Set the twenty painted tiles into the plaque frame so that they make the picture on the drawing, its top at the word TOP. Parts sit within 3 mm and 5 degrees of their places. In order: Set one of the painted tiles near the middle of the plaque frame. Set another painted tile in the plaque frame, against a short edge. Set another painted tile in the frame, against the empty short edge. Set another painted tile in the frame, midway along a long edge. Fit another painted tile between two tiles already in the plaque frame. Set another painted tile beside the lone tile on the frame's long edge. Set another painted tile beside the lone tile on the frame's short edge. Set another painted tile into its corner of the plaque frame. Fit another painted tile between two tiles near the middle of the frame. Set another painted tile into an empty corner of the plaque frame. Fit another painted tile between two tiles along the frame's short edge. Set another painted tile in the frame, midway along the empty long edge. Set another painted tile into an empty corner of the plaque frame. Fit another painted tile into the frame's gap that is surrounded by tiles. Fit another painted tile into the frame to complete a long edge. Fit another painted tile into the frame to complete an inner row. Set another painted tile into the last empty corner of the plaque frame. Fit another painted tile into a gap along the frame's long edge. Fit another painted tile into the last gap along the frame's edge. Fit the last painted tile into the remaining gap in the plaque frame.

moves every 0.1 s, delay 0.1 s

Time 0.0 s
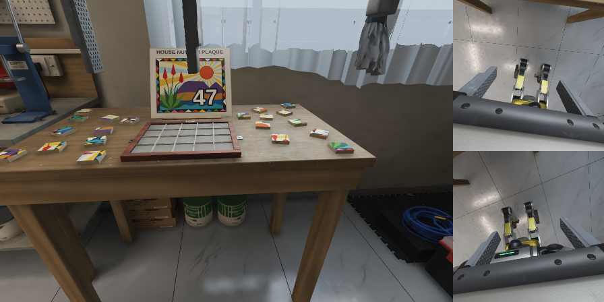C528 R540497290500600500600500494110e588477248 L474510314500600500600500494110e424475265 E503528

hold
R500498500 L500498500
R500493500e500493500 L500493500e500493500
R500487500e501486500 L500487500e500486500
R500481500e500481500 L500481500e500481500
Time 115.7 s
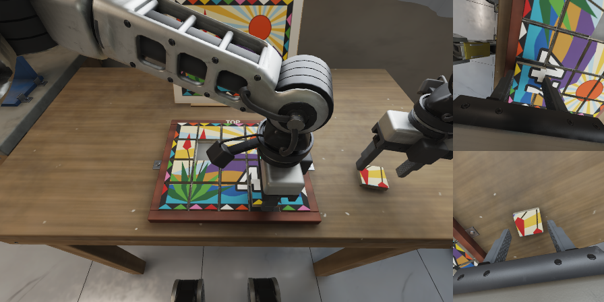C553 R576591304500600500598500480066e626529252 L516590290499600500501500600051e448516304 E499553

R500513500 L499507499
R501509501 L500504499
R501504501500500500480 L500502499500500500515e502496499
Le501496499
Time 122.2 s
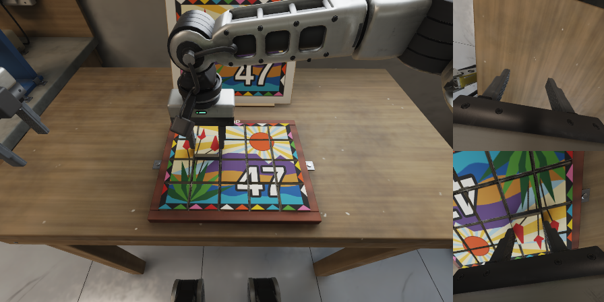C553 R488589319500600500400500500051e558523307 L406577307500600500500500600066e370525245 E499553

R500507500
R500504500
R500502500500500500515
hold
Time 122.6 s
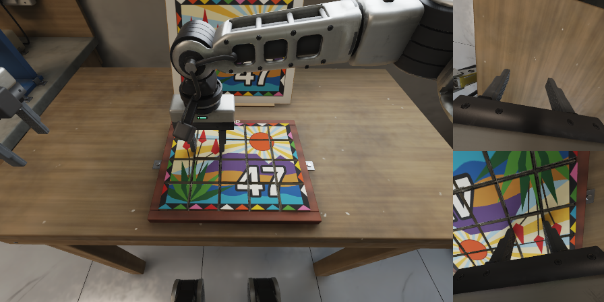C553 R488591319500600500400500500051e558525307 L406577307500600500500500600066e370525245 E499553

hold
hold
R500499500
R500495500
R501488500
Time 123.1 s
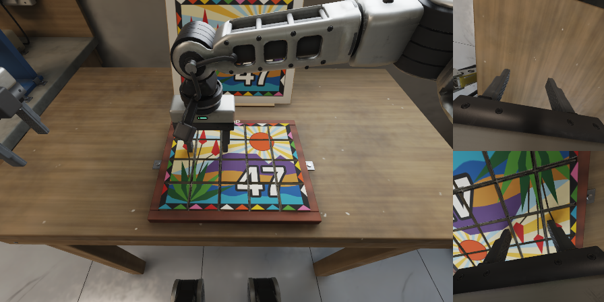C553 R488591319500600500400500500066e558524307 L406577307500600500500500600066e370525245 E499553

R507479499
R516472499e518481496
R526474497 Le501497500
R534480496
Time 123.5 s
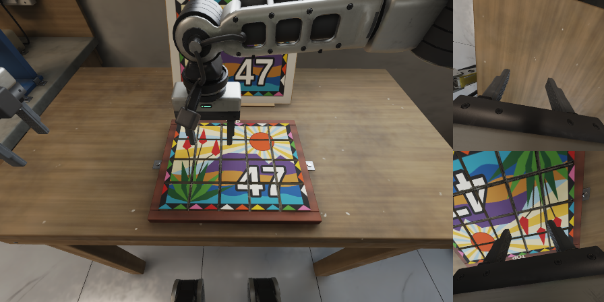C553 R493581318500600500400500500066e565517306 L406576307500600500500500600066e370524245 E499553

R542488496499500500500
R547493496
R550497495
R550499495
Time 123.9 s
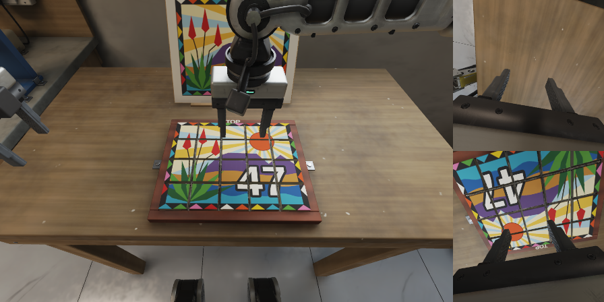C553 R511576316500600500400500500066e585516300 L406577307500600500500500600066e370524245 E499553

R550500495
R549500495
R549500495
R550500495
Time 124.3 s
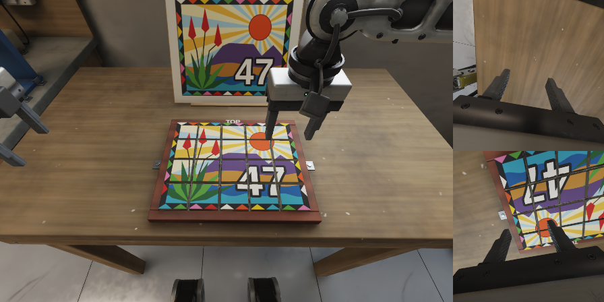C553 R533576314500600500400500500066e603518288 L406577307500600500500500600066e370524245 E499553

R550500495e535503463
R549500496
R544500496
R538500496
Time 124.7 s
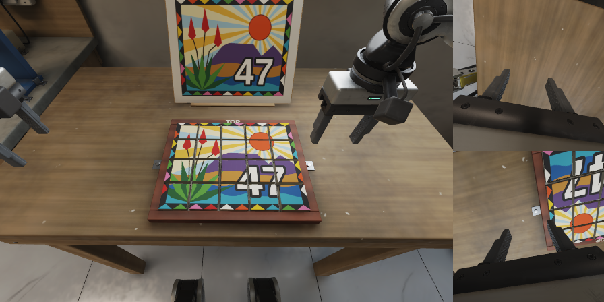C553 R555576312500600500400500500066e617521272 L406577307500600500500500600066e370524245 E499553

R528500497
R519500498
R510500500
hold
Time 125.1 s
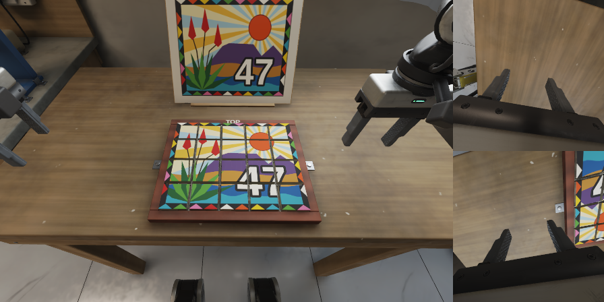C553 R566576311500600499400500500066e621522264 L406577307500600500500500600066e370524245 E499553

R500500500
hold
hold
hold
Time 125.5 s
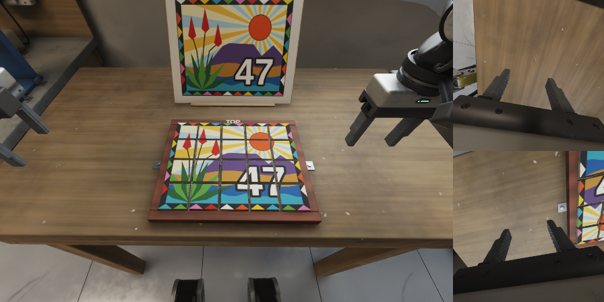C553 R566576311500600499400500500066e621522264 L406577307500600500500500600066e370524245 E499553

hold
hold
hold
hold
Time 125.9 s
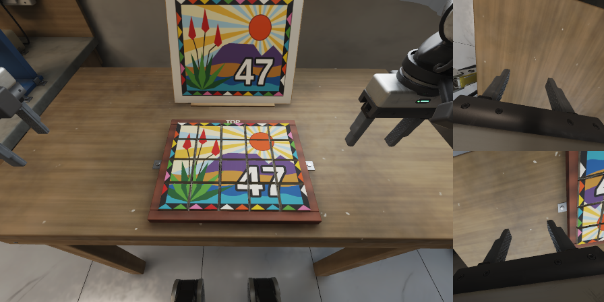C553 R566576311500600499400500500066e621522264 L406577307500600500500500600066e370524245 E499553

done
